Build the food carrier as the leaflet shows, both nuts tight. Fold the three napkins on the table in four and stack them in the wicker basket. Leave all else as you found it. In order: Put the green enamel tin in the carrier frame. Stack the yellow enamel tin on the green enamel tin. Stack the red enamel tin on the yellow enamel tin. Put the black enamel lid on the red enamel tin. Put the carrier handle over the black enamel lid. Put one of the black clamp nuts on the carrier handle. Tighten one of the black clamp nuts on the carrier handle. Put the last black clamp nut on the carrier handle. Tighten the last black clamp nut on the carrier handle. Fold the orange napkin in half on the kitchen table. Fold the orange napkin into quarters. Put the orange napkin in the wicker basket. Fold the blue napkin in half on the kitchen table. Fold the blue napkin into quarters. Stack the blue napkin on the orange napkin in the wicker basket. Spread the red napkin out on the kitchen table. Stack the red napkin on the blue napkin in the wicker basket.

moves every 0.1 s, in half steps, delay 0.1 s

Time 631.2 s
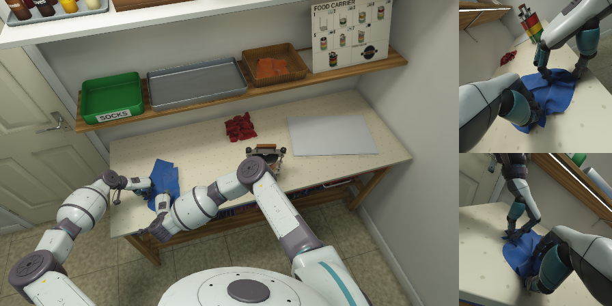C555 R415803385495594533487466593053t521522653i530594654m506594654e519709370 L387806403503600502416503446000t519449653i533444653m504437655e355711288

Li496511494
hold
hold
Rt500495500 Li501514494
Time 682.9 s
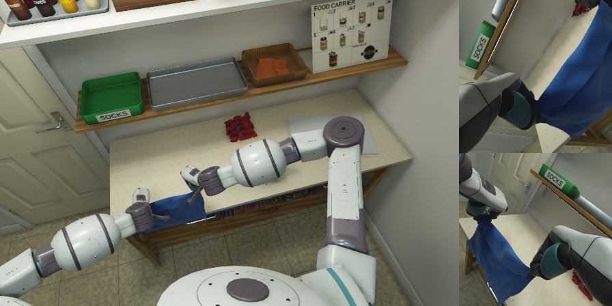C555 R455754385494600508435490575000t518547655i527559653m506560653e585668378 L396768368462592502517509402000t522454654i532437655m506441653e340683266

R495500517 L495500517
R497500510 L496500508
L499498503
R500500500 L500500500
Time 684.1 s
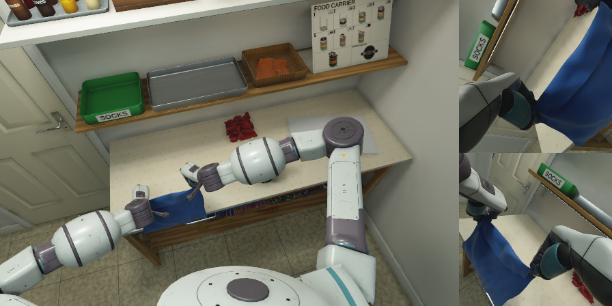C555 R454754389493599508435490575000t518547655i527559653m506560653e585669378 L395768371462592503517511402000t522454654i532437655m506441653e341683267

R490518538503500503500e492510503 L492510524506504498500
R489522540505500502500e495518504 L491514527508504497500
R489526536506500504500e494524502 L490516525508504497500e501504504
R491528533506500506500 L492518524506504498500
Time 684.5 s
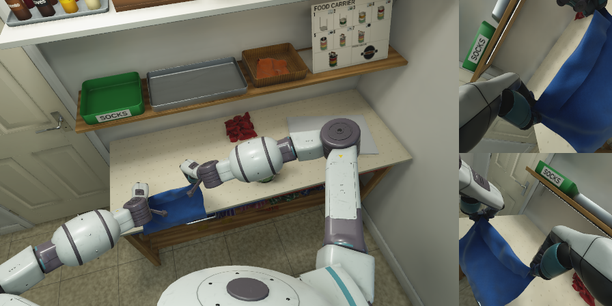C555 R452757395492599510435487575000t518547655i527559653m506560653e583672378 L394770375463593507515513402000t522454654i532437655m506441653e341685268

R491524533506500506500 L492516526506502500500
R493530532506500506500 L492524524506500500500
R491532533506500506500 L492524524508500499500
R492534531506500506500 L491528522508500499500
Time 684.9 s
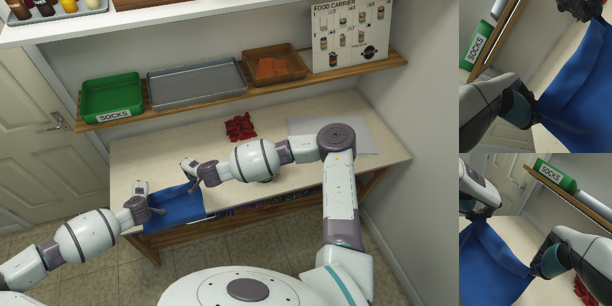C555 R449764403488598514436481574000t518547655i527559653m506560653e583678379 L392774382464592512513518402000t522454654i532437655m506441653e342686270

R492534524508500505500e497534499 L492532520507500502500
R496538518508500505500e499536498 L492536518507500502500
R498540511e499538498 L495540515
R501544502500500500500e497532499 L493544511
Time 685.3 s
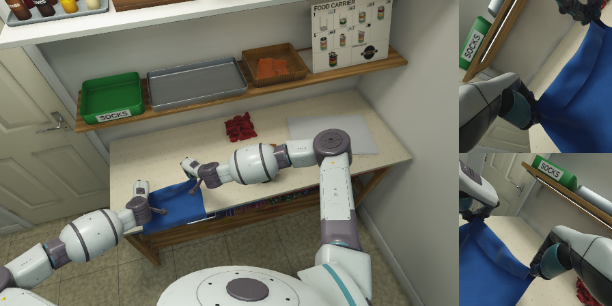C555 R447770409485597519436476573000t518547655i527559653m506560653e582685378 L390780386463592516514522403000t522454654i532437655m506441653e343690272

R502538493495500498500e492516501 L496542508497502499500
R504532482494500496500e492506501 L497530503495502498500
R507528472494500494500e492502501 L498522494495500498500
R509520465494500494500e497500499 L502510487494500496500
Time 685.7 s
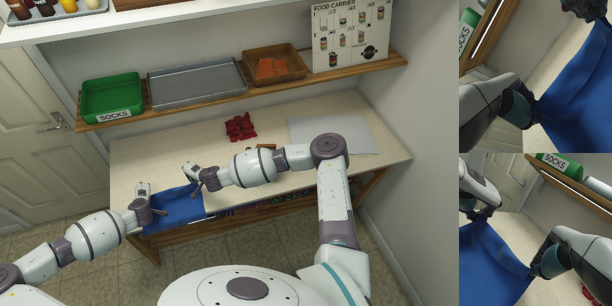C555 R448779409485597517436477574000t518547655i527559653m506560653e580689378 L389789388464592515513521403000t522454654i532437655m506441653e344694274

R510512458494500496500e502502499 L505504477494500496500
R512506455495500498500e506502500 L506500475496500495500
R512506457497500497500e506502500 L507502472496500495500
R510504458497500497500e504500499 L506498475496502495500
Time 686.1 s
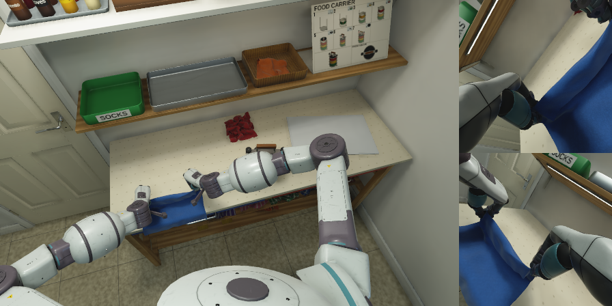C555 R450783399489599513436483575000t518547655i527559653m506560653e581690378 L389791384467594512514517402000t522454654i532437655m506441653e343693272

R512506457496500495500 L505500473494502496500m501506497
R512510455496500495500 L505502473494500496500
R512510455497500497500 L506502475496500495500e495492487
R512508457495500498500 L504502475496500495500
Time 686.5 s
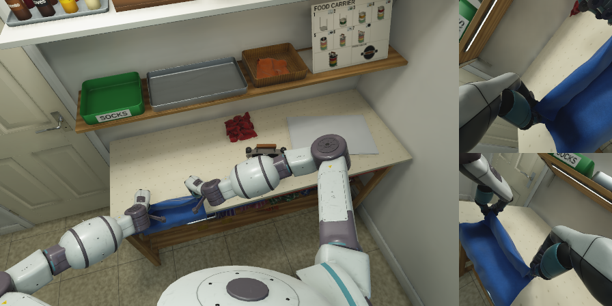C555 R453784390491599511435486575000t518547655i527559653m506560653e582691378 L391791378470595509513513402000t522454654i532437655m506441653e342692268

R513508459e500502500 L504500475496500495500
R510508458497500497500 L506500476496500495500
R510508458497500497500 L506500476497500497500
R507506466497500497500 L504500482497500497500
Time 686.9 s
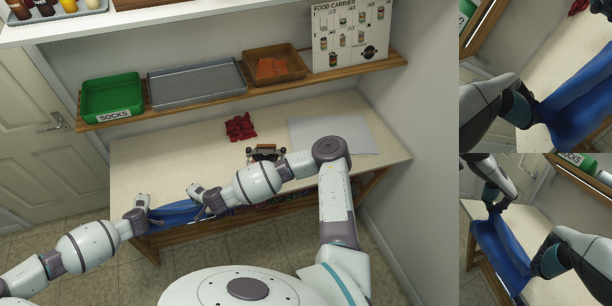C555 R456786381493599508435489575000t518547655i527559653m506560653e583692378 L392791373473596507514510401000t522454654i532437655m506441653e341691265

R506506476 L503502486
R503502486 L502500493
hold
hold
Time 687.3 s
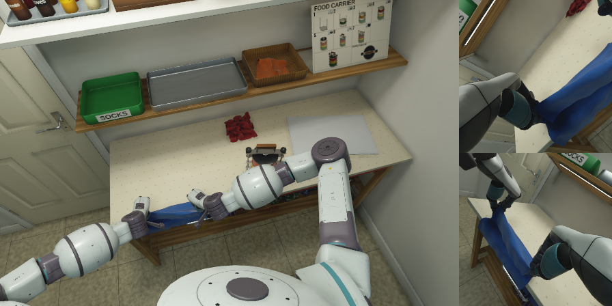C555 R457787375494600507435491575000t518547655i527559653m506560653e583694377 L393791370475597505514509401000t522454654i532437655m506441653e340691263

hold
hold
hold
hold
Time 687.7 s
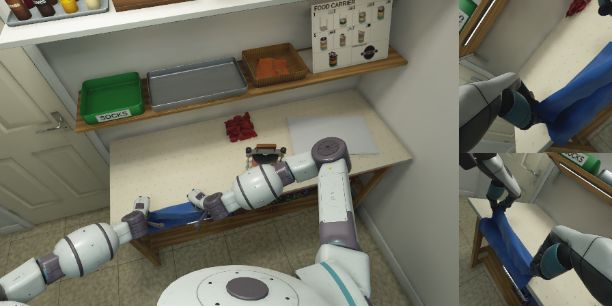C555 R457787375494600507435491575000t518547655i527559653m506560653e583694377 L393791370475597505514509401000t522454654i532437655m506441653e340691263

hold
hold
hold
hold
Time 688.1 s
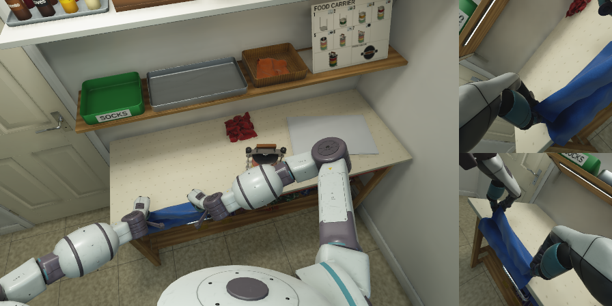C555 R457787375494600507435491575000t518547655i527559653m506560653e583693377 L393791370475597505514509401000t522454654i532437655m506441653e340691263

hold
hold
hold
hold
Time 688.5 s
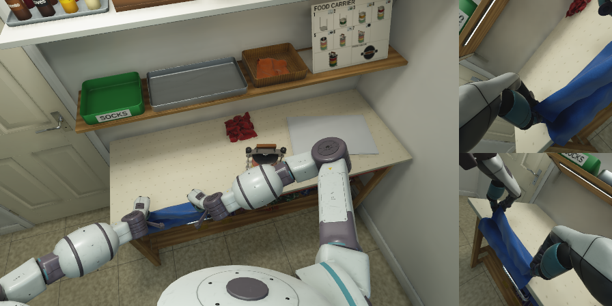C555 R457787375494600507435491575000t518547655i527559653m506560653e583693377 L393791370475597505514509401000t522454654i532437655m506441653e340691263

hold
hold
hold
hold
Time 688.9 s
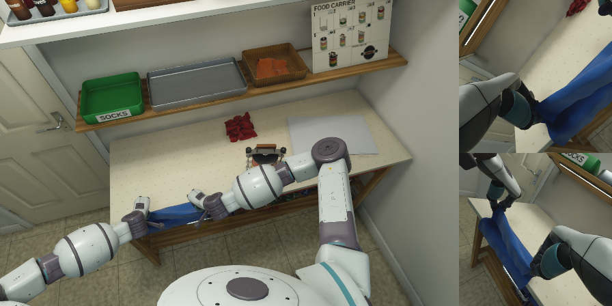C555 R457787375494600507435491575000t518547655i527559653m506560653e583693377 L393791370475597505514509401000t522454654i532437655m506441653e340691263

hold
hold
hold
hold
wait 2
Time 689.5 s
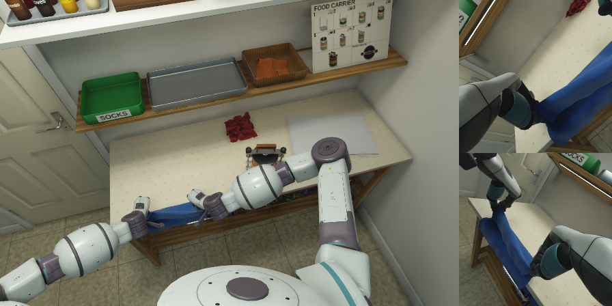C555 R457787375494600507435491575000t518547655i527559653m506560653e583693377 L393791370475597505514509401000t522454654i532437655m506441653e340691263

hold
hold
hold
hold
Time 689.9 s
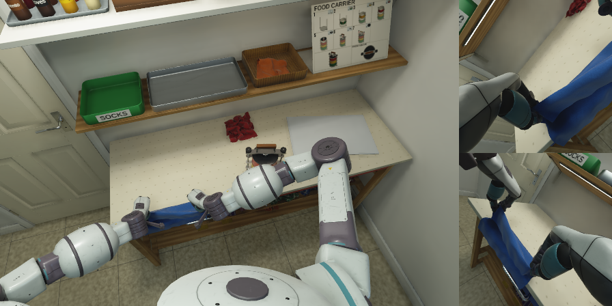C555 R457787375494600507435491575000t518547655i527559653m506560653e583693377 L393791370475597505514509401000t522454654i532437655m506441653e340691263

hold
hold
hold
hold
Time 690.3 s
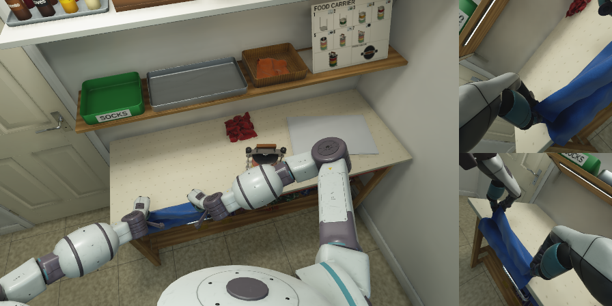C555 R457787375494600507435491575000t518547655i527559653m506560653e583693377 L393791370475597505514509401000t522454654i532437655m506441653e340691263

hold
hold
hold
hold
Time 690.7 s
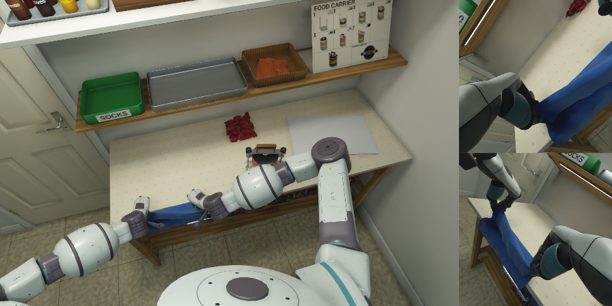C555 R457787375494600507435491575000t518547655i527559653m506560653e583693377 L393791370475597505514509401000t522454654i532437655m506441653e340691263

R501504497 L502500493499500498500
R504508492499500498500 L503502486
R505514485 L505506479499500496500
R504516482497500499500e496506499 L505508473e496496484
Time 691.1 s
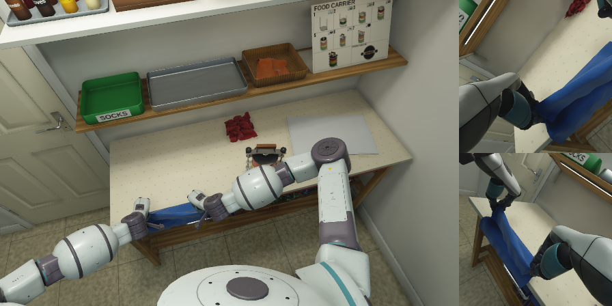C555 R458788374495600507435492575000t518547655i527559653m506560653e583694377 L394792368476597505514508401000t522454654i532437655m506441653e340691262

R506522481e496510499 L504512471499502496500
R506522481e497514497 L505514473499502496500
R506528481 L504520475498500494500
R505524483 L503516480
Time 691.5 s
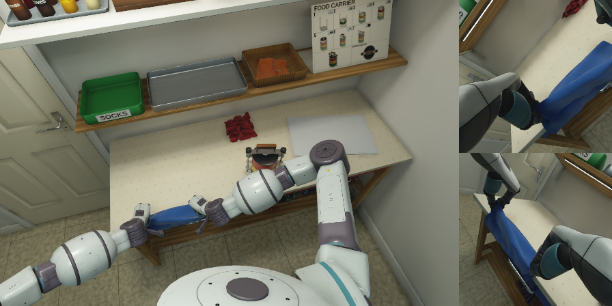C555 R459792371495600506435493575000t518547655i527559653m506560654e582697377 L395794362478597504513507401000t522454654i532437655m506441653e339691258

R505530483 L503522480501500496500
R505528485 L502524482501500496500
R503522490 L502520487
R502516493 L501514491
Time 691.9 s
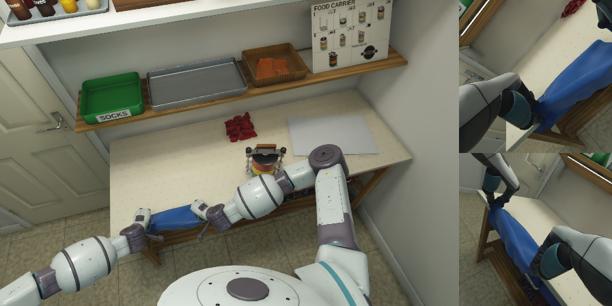C555 R460798367495600506435493575000t518547655i527559653m506560654e582702376 L396799358481598504514507401000t522454654i532437655m506441653e339693255

R501510496 L501508497
hold
L500500500
hold
